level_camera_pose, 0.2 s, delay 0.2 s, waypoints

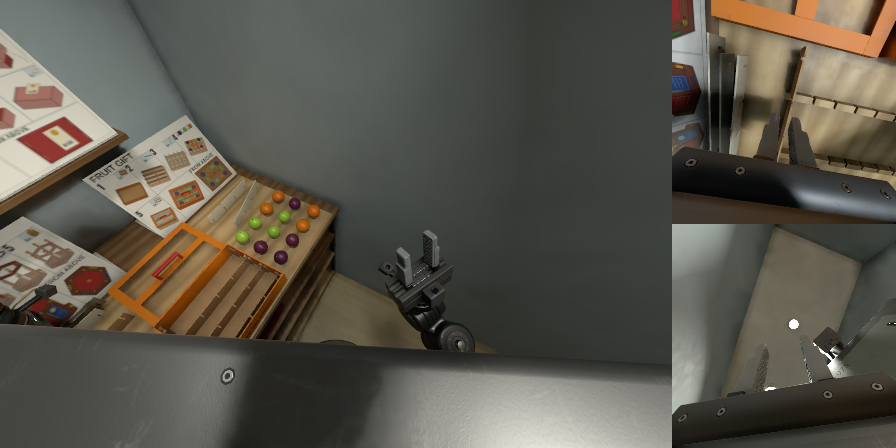R 122 302 158, -29 -94 19, -84 15 -51, 40. L -708 661 83, 0 100 0, 88 0 -47, 13. Base. Camera 783, 0 83 56, 100 0 0
R531575290471406519416515449040 L323665271500600500588500453013 B500500500

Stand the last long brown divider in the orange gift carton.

R530575290 L318670262500600500588500453013
